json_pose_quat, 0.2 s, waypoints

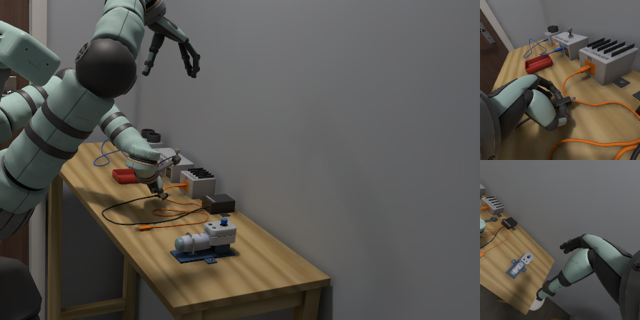R 457 -101 428, 0 0 -100, 100 0 0, 81, tips 13 -10 103, 18 89 104, 3 90 105. L 607 249 18, 50 -1 -87, 0 -100 1, 2, tips 15 -28 90, 17 -48 92, 5 -37 53. Base. Camera -43 -1273 614, 49 83 -27, 87 -48 9
{"right": {"position": [0.457, -0.101, 0.428], "rotation": [0.000, 0.708, 0.707, -0.001], "gripper": 0.081, "thumb": [0.013, -0.010, 0.103], "index": [0.018, 0.089, 0.104], "middle": [0.003, 0.090, 0.105]}, "left": {"position": [0.607, 0.249, 0.018], "rotation": [0.005, 0.966, -0.001, 0.257], "gripper": 0.002, "thumb": [0.015, -0.028, 0.090], "index": [0.017, -0.048, 0.092], "middle": [0.005, -0.037, 0.053]}, "base": [0.000, 0.000, 0.000]}

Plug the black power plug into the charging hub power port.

{"right": {"position": [0.456, -0.101, 0.428]}, "left": {"position": [0.611, 0.274, 0.042], "rotation": [0.002, 0.967, 0.001, 0.255], "gripper": 0.000, "thumb": [0.016, -0.032, 0.088], "index": [0.017, -0.043, 0.089]}}
